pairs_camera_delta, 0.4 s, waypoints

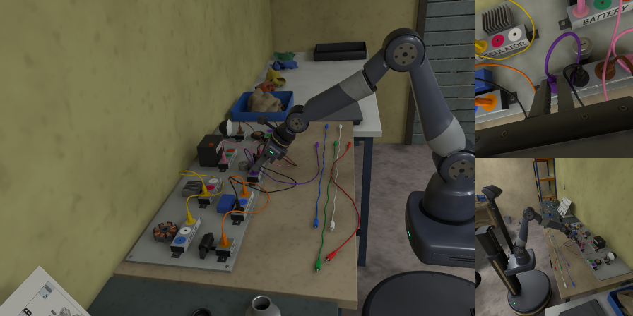R 62 27 1286, -55 65 52, 25 -47 85, 12. Base. Camera 684, -11 -88 -46

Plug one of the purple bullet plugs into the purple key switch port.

position x=+3 y=+17 z=+8 rotation rx=-0.2 ry=+0.3 rz=-0.6 grip=-12 | base forward=+0 left=+0 turn_left=+0.0
